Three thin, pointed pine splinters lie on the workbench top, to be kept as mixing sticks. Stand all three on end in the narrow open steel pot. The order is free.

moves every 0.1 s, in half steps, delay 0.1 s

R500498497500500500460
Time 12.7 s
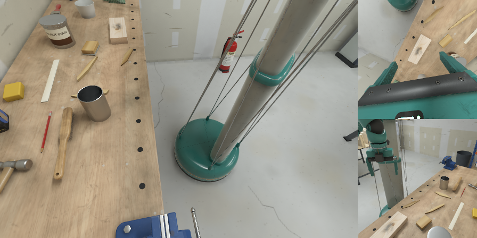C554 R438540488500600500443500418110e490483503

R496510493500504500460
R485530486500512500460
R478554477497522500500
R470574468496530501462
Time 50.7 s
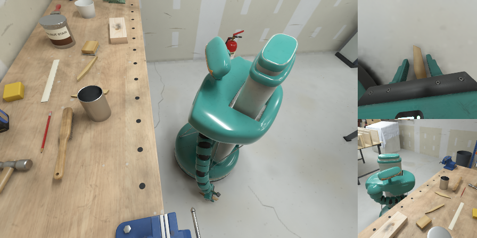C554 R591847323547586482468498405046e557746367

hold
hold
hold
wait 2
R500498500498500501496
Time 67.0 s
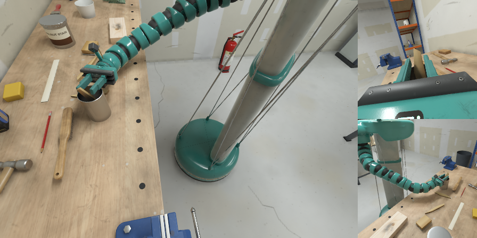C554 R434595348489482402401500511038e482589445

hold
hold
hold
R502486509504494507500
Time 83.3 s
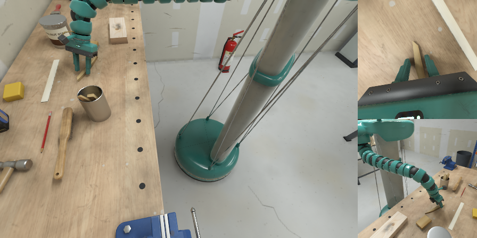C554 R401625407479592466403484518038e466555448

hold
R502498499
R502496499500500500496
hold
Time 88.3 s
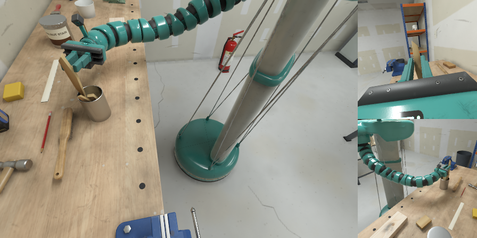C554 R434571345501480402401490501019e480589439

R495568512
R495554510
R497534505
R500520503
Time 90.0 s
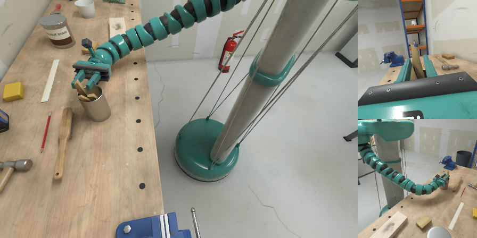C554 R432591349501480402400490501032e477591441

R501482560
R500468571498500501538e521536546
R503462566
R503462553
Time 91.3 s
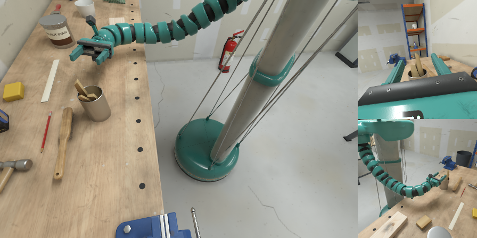C554 R432582370501480402401490501070e482600455

hold
R502498499
R500498497
hold
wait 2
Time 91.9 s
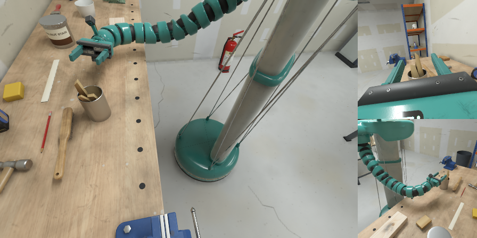C554 R432582370501480402401490501070e482600455

R503498500
hold
hold
hold
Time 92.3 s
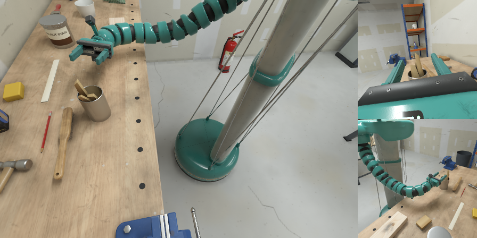C554 R432582370501480402401490501070e482600455

hold
hold
hold
hold
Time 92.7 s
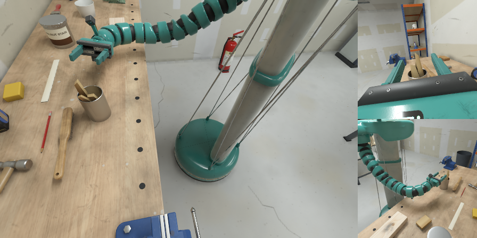C554 R432582370501480402401490501070e482600455

done
